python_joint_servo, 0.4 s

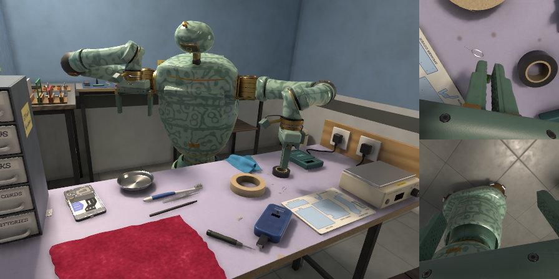R joints 128 50 -83 130 -109 122 -140, 411 -184 176, 0 -1 -100, 1 -100 1, 110. L joints 120 68 -97 103 -121 110 -88, 535 374 80, 1 -1 -100, -100 -3 -1, 8. Torso joints 142. Base. Camera 1306 235 419, -93 -13 -34, -16 99 5
right.servo_j([2.232, 0.869, -1.444, 2.274, -1.904, 2.130, -2.440])
right.gripper.move(0.110)
left.servo_j([2.089, 1.183, -1.700, 1.805, -2.114, 1.920, -1.541])
left.gripper.move(0.008)
torso.move(0.142)
base.move(0.000, 0.000, 0.000)

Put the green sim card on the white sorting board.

right.servo_j([2.232, 0.868, -1.445, 2.273, -1.905, 2.131, -2.441])
left.servo_j([2.059, 1.253, -1.702, 1.549, -2.136, 1.907, -1.557])
left.gripper.move(0.006)
